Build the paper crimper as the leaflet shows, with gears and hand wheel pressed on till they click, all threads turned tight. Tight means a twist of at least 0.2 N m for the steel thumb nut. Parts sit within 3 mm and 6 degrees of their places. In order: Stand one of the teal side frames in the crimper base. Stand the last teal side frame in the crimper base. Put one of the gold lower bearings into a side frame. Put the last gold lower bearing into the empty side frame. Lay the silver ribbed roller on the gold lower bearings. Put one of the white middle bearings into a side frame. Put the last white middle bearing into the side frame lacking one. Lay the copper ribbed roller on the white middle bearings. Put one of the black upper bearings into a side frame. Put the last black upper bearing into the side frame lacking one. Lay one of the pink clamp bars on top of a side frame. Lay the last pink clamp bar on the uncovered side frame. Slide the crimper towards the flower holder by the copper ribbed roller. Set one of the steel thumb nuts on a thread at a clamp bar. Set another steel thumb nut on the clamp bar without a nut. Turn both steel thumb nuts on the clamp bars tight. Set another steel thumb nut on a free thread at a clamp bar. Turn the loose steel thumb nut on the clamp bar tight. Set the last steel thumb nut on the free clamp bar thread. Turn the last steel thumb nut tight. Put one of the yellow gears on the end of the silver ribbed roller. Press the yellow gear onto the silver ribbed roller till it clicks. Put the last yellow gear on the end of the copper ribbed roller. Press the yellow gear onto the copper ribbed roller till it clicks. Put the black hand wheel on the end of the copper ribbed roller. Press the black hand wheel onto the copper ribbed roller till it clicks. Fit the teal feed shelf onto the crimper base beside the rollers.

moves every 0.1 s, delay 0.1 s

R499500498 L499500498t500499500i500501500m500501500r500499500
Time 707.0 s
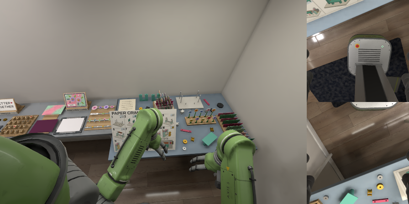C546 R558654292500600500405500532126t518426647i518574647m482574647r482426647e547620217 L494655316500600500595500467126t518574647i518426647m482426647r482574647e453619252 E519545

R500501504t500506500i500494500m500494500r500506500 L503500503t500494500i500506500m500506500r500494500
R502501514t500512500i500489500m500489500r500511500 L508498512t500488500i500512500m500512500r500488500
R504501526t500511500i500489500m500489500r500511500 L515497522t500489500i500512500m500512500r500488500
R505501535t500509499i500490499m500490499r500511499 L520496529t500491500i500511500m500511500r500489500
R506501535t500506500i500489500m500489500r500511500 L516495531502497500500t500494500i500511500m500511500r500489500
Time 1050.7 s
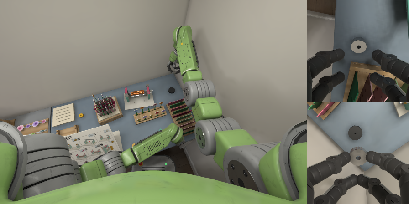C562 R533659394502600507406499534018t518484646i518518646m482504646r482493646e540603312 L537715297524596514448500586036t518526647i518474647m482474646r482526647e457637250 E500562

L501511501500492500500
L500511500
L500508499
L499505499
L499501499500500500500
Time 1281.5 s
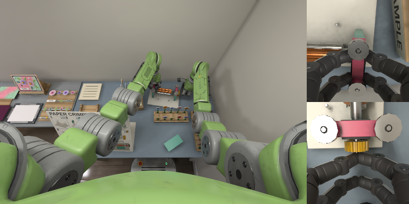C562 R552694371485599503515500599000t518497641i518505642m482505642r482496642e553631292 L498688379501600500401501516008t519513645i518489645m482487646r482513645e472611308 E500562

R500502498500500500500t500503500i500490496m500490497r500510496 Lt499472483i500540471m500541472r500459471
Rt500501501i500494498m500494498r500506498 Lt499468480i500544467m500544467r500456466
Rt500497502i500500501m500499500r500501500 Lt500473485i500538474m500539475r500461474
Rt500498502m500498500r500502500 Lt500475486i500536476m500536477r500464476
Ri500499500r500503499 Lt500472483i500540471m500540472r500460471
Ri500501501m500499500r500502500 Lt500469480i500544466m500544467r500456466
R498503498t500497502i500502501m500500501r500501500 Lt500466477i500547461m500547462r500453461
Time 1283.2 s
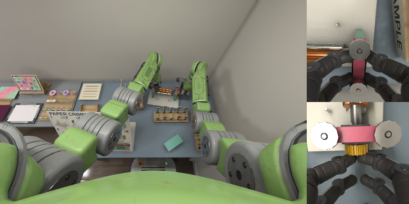C562 R550694371486599503516499599000t518491645i518508644m482511646r482491646e552631292 L498688380499600500401499516008t519514645i518490645m482489645r482514646e472611308 E500562

hold
R489502499
hold
hold
R487502499 L509499497
R485502500 L511499496
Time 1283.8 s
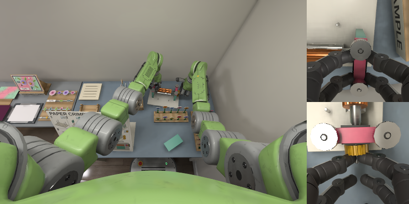C562 R550694371486599503516499599000t518491646i518507645m482511646r482491646e552631293 L499688380499600500401499516008t519515645i518491645m482490645r482515646e472610308 E500562

R483502500 L513499496
R482503500 L513499496t500462476i500544463
L513499496
hold
hold
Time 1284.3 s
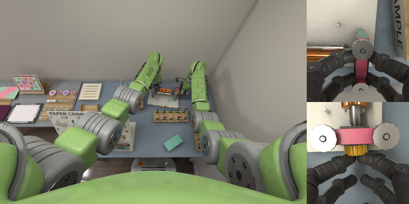C562 R550694372487599503517499599000t517491646i518507644m482511646r482491646e551631293 L499688380497600501401497516008t519517646i518493645m482492645r482517646e473610309 E500562

R485502499 L509499497
R489502498 L506499497
R492503498 L504499497
R495502497 L501499498
R498502497 L498499498500500498500
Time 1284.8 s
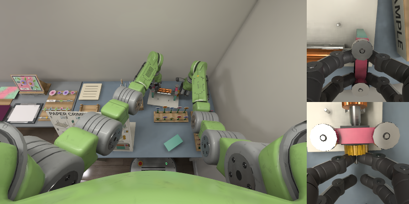C562 R550693371485599503516500599001t518491646i518507645m482511646r482491646e552631292 L499688379499600500401499516008t519516646i518492645m482491645r482516646e472610308 E500562

R501502497 L496499499
R505502497 L496499499
R507501497500500500500t500499500 Lt499464476i500545461m500545461r500451462
Rt500501500
R501499498t500499500r500498501
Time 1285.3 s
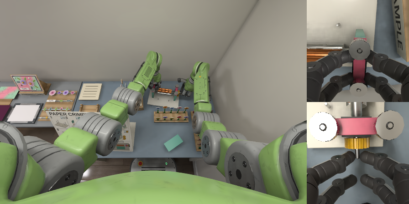C562 R553694370484599503516500599005t519489647i518511646m482511646r482491646e553631291 L498688379500600499401501516008t518514645i518490645m482489645r482514646e471611308 E500562

hold
Rr500498500
R499497499t500497500i500503500m500503500r500497500
R499490499t500492500i500509500m500509500r500492500
R500484499t500487500i500514500m500514500r500487500
R506485498501498497500t500484500i500517500m500517500r500483500
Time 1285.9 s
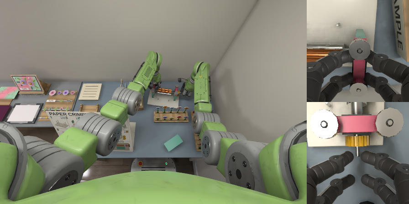C562 R553692370484599503516500599016t519484647i518515646m482515646r482485646e553631291 L498688379501600499401501516008t518514645i518490645m482489645r482514646e471611308 E500562

R514491498502495493500t500483500i500518500m500518500r500481500
R529499498503489486500t500483500i500519500m500519500r500481500 Lt500465477m500546459
R542506497504484480500i500513500
R549511496504480475500m500508500
R550512496504478472500
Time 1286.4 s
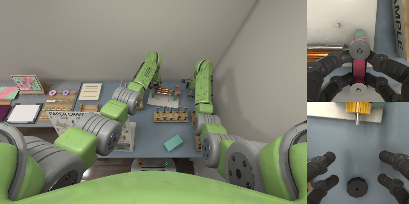C562 R568691370506600507497493600064t519460647i518540646m482540647r482461646e553633288 L498688379501600499401501516008t518514645i518490645m482489645r482514646e472611308 E500562

R544512496502479473500
R536512496501483476500
R527511498501487482500
R518511498501491488500
R509511498500496493500
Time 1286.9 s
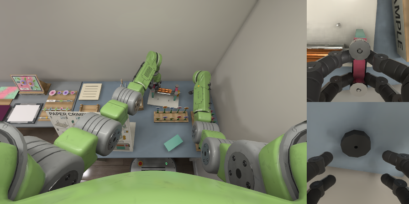C562 R588697369539591516465498594066t519459647i518541646m482541647r482459646e552636282 L498688379501600499401501516008t518514645i518490645m482489645r482514646e471611308 E500562

R502510498
R498506499
hold
hold
hold
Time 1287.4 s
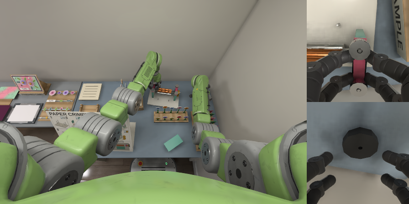C562 R590701369544588518462500592066t519459647i518541646m482541647r482459646e552637281 L498688379501600499401501516008t518514645i518490645m482489645r482514646e471611308 E500562

R500502501501499500500
R501505503 Lt500465478i500546460r500452463
R501509503500499500500
R500511501
R500510499
R499507499
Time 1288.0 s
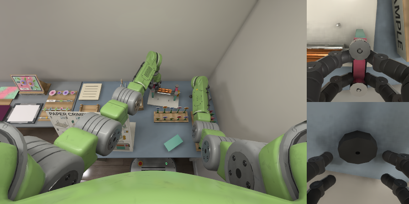C562 R591706370543588518461500592066t519459647i518541646m482541647r482459646e553636283 L498688379500600499401501516008t519514645i518490645m482489645r482514646e471611308 E500562

R499504499
hold
hold
Rt500503500i500497500m500497500r500503500
Rt500505500i500495500m500495500r500505500
Rt500505500
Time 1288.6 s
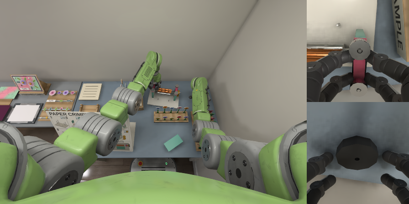C562 R591708371543588519461500592062t519461647i518539646m482539647r482461646e553636284 L498688379500600499401501516008t519514645i518490645m482489645r482514646e471611308 E500562

Rt500505500i500495500m500495500r500505500
Rt500505500i500495500m500495500r500505500
Rt500505500i500495500m500495500r500505500
Rt500505500i500495500m500495500r500505500
Rt500506500i500495500m500495500r500505500
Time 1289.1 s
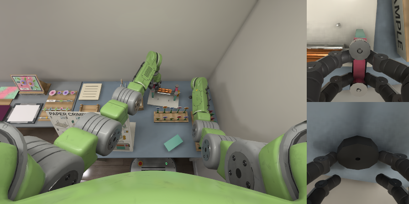C562 R591708371543588519461500592050t518467647i518534646m482532647r482468646e553636284 L498688379500600499401501516008t519514645i518490645m482489645r482514646e471611308 E500562

Rt500501500i500500501m500495500r500505500
Rm500495500r500505500 Li499546459m499546458r499452464
Rm500495500r500505500
Rm500495500r500505500
Ri500500499m500495500r500505500
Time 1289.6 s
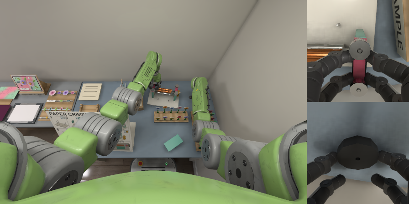C562 R591707371543588519461500592050t518467647i518533647m482525647r482475646e553636284 L498688379500600499401501516008t519514645i518490645m482489645r482514646e472611308 E500562

Rm500495500r500505500
Rm500495500r500505500
Rm500495500r500505500
Rm500495500r500505500
Ri500500501m500495500r500505500
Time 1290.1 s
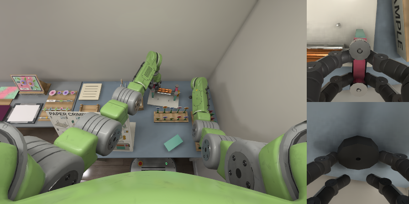C562 R591708371543588518461500592051t518468647i518534646m482518647r482482646e553636284 L498688379500600499401501516008t519514645i518490645m482489645r482514646e472611308 E500562

Rm500495500r500505500
Rm500495500r500505500
Rm500495500r500505500
Rm500495500r500505500
Rm500495500r500505500
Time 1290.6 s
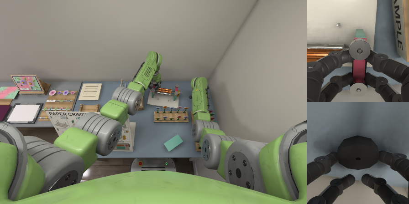C562 R591708371543588519461500592050t518468647i518534647m482512647r482489647e553636284 L498688379500600499401501516008t519514645i518490645m482489645r482514646e472611308 E500562

Rm500495500r500505500
Rm500495500r500505500
Rt500505499i500494499m500496498r500504498
Rt500511497i500486497m500489494r500511494
Rt500515496i500478495m500483490r500517490
Rt500512497i500481495m500485492r500514492
